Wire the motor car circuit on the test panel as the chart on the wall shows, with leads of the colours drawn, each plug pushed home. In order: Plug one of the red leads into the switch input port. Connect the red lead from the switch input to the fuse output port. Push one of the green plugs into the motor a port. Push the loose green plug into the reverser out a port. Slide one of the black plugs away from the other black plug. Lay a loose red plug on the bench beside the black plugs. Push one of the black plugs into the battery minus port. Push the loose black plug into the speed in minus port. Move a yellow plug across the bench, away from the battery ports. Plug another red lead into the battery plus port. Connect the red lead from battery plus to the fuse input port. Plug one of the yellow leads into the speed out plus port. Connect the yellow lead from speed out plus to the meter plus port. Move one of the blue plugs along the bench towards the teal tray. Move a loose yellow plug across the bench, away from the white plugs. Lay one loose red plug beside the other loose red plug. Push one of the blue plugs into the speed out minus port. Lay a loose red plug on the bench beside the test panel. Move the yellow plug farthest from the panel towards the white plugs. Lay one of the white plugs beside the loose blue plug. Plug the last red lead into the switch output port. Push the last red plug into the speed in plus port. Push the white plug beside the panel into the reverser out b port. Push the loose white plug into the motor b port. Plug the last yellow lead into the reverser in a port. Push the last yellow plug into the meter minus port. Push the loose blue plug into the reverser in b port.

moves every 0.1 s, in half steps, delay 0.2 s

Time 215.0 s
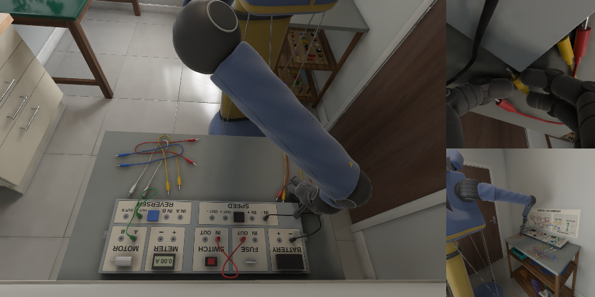C559 R591695321516593534433484573011t500480659i515508659m485518660e500558346

Rt500503499i500499500m500499499
Rt500507497i500497498m500496498
Rt500510496i500495497m500493497
Rt500510495i500493496m500493497
R501500504m500495498
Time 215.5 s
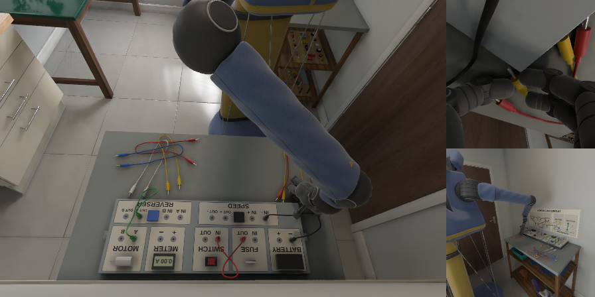C559 R591695320516593534433484573008t500481658i515507659m485517659e500558346

Rt500509495i500491496m500496499
R501494504
R501486506t500510495i500490496
R503476506i500490496
R503468508t500506497i500492497m500502502
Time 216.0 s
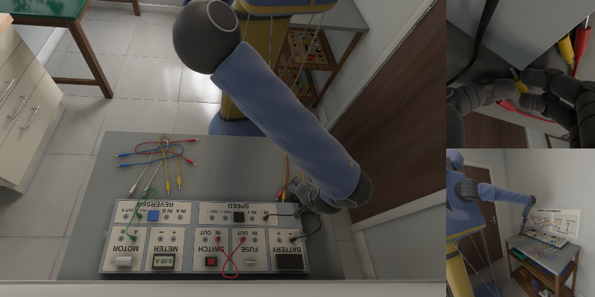C559 R591695321516593534433484573002t500484658i515508660m485509656e500558346

R503460508t500504498i500493497m500503502
R501456506t500505497i500492496m500502501
R501468506t500506496m500500501
hold
hold
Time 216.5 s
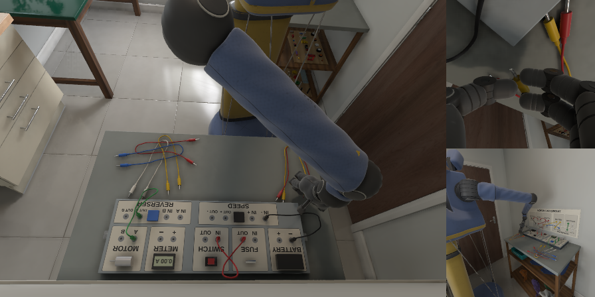C559 R591687322516593534433485573002t500485659i515508661m485510657e496553345

hold
hold
hold
R484480516
R464462530500504500500
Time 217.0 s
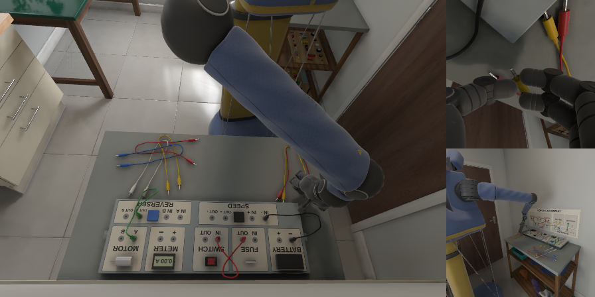C559 R591685322516592535433484573001t500485659i515508661m485509657e496553345

R442456541500520500500i500491496m500500499
R429462549502534500500t500507495i500491495m500499499e379490531
R421476550502542500500t500507496i500492496e370490542
R415488550502546500500t500508495i500490495e364500553
R415500550502550500500t500509494
